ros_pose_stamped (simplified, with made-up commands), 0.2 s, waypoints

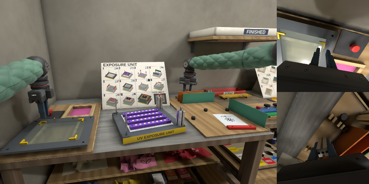R 862 -689 45, 0 0 -100, -89 -45 0, 26. L 948 162 74, 0 1 -100, 91 -41 0, 20. Base. Camera 213 161 353, 80 -54 -28, -56 -83 0
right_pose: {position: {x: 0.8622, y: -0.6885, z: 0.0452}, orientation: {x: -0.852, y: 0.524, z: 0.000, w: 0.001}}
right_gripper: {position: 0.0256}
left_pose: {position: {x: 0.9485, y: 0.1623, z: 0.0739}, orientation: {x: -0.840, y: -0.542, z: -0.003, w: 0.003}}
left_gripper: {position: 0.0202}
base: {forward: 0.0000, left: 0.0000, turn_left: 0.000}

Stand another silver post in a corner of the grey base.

right_pose: {position: {x: 0.8627, y: -0.6878, z: 0.0473}, orientation: {x: -0.852, y: 0.524, z: -0.001, w: 0.002}}
right_gripper: {position: 0.0000}
